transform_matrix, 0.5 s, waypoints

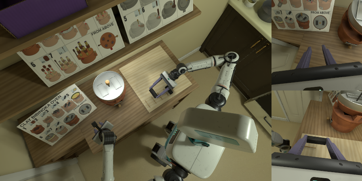R 387 -171 124, 28 73 -62, 93 -37 -1, 74. L 552 261 188, 50 -1 -87, 0 -100 1, 42. Base. Camera 293 207 1229, 18 -26 -95, -82 -57 0
right matrix: 0.233 0.930 0.284 0.387 0.578 -0.367 0.729 -0.171 0.782 -0.005 -0.623 0.124; gripper: 0.074
left matrix: 0.866 0.004 0.501 0.552 0.007 -1.000 -0.005 0.261 0.501 0.008 -0.866 0.188; gripper: 0.042
base: 0.000 0.000 0.000

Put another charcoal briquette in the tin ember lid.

right matrix: 0.233 0.927 0.295 0.494 0.572 -0.376 0.729 -0.048 0.787 -0.001 -0.617 0.232; gripper: 0.064
left matrix: 0.866 0.003 0.501 0.552 0.007 -1.000 -0.007 0.261 0.501 0.009 -0.866 0.188
